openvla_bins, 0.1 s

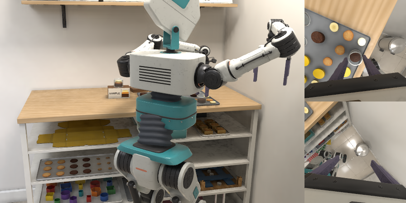R 566 -100 1588, -1 96 27, 84 16 -53, 128. L 303 -48 2006, -1 96 27, 68 20 -70, 61. Base. Camera 560, 1 -96 -27

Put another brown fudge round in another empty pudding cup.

128 128 128 128 128 128 255 128 128 128 128 128 128 121 128 128 128
